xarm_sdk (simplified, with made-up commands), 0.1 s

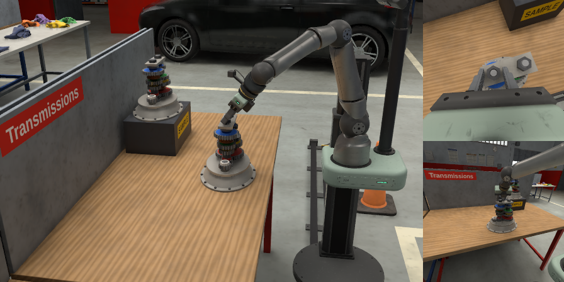R 285 -484 250, -15 -57 -81, -97 25 0, 41. Camera 1920 -252 863, -91 -16 -39, -17 99 -2
arm.set_servo_cartesian([284.6, -483.7, 250.3, 180.0, -36.1, -104.2])
arm.set_gripper_position(316)

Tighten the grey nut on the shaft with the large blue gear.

arm.set_servo_cartesian([284.7, -484.5, 249.6, 180.0, -26.9, -104.2])
